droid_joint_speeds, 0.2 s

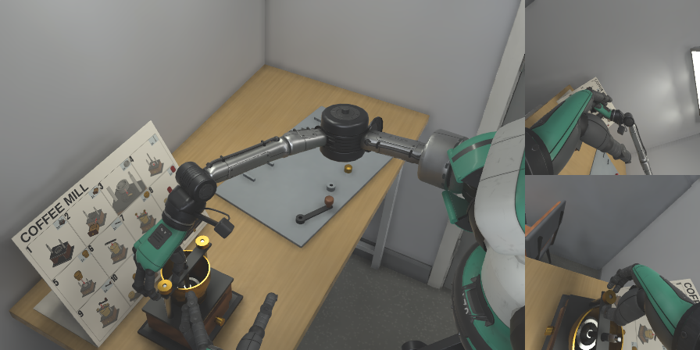R joints 90 37 -79 74 88 -57 -8, 642 -118 190, 0 1 -100, 73 69 1, 33, tips 15 23 124, 24 71 125, 6 70 125, -10 40 66, -21 39 59. L joints 27 23 -5 121 79 -50 71, 499 56 396, -4 -98 17, -99 6 12, 96, tips 15 12 123, 21 -106 124, 4 -106 125, -13 -107 122, -28 -104 102. Torso joints 249. Base. Camera 448 534 1096, 1 -73 -69, -100 -1 0

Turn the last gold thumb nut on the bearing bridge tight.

[0.00, -0.01, 0.01, -0.01, 0.01, -0.01, -0.04, 0.66, 0.000, 0.000, 0.000, 0.000, 0.000, 0.000, 0.000, 0.000, 0.000, 0.000, 0.000, 0.000, 0.000, 0.000, 0.000, 0.00, 0.00, 0.00, 0.00, 0.00, 0.00, 0.00, 0.00, 0.000, 0.000, 0.000, 0.000, 0.000, 0.000, 0.000, 0.000, 0.000, 0.000, 0.000, 0.000, 0.000, 0.000, 0.000, 0.000, 0.000, 0.000, 0.00]
